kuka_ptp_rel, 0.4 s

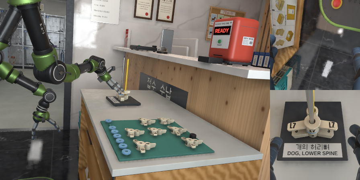R joints -45 16 83 10 -47 108, 572 200 831, 70 2 -72, 10 -99 7, 117, tips 0 -68 146, 12 66 147, -12 66 147. L joints 4 -33 92 0 -85 0, 165 227 548, 24 2 -97, -97 -7 -24, 126, tips 0 75 145, 12 -74 147, -12 -74 147. Torso joints 583. Base. Camera 172 -1076 1118, 38 90 -21, 93 -36 9

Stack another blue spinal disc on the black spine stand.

R: PTP_REL {A1 6.87, A2 -7.66, A3 14.00, A4 7.56, A5 -14.08, A6 3.40}
R: GRIP(85.2)
R: SET_thumb({thumb_x 0.0, thumb_y 13.1, thumb_z 0.0})
R: SET_index({index_x 0.0, index_y -13.6, index_z 0.0})
R: SET_middle({middle_x 0.0, middle_y -13.1, middle_z 0.0})
L: PTP_REL {A1 0.07, A2 0.05, A3 -0.04, A4 -0.02, A5 -0.03, A6 -0.07}
